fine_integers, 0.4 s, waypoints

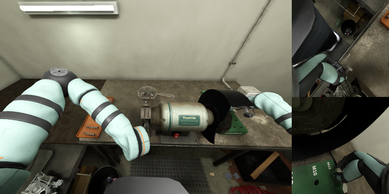R 501 -456 78, 6 -4 -100, 86 52 3, 12, tips 13 28 104, 18 51 105, 4 53 105. L 322 39 105, 87 -8 -48, 48 -2 88, 5, tips 13 -30 104, 18 -48 105, 4 -48 104. Base. Head 2 40. Camera 103 2 552, 73 2 -68, 3 -100 0
50124,-45550,7808,15121,26754,-30,1189,1281,2752,10444,1794,5081,10499,367,5320,10519,32226,3878,10497,16027,15057,8665,495,1324,-3037,10440,1793,-4767,10534,354,-4816,10438,0,0,0,305,6994

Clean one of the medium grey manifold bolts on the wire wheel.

50123,-45545,7842,15159,26810,-91,47,1218,3658,10160,1725,4716,10394,339,4753,10296,32172,3795,10502,16045,15099,8644,0,1455,-4435,9941,1725,-3815,10124,380,-4453,10285,37,-12,0,302,6995
